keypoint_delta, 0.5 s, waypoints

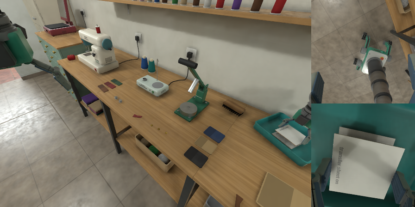R 642 542 420, 0 100 -1, 36 -1 -93, 89. L -270 194 254, 0 100 0, 86 0 51, 116. Base. Head 0 40. Camera 1368, 0 64 76, 100 0 0

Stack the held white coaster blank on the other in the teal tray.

R505531501512500475491501528 L500500500 B500500500 E499500
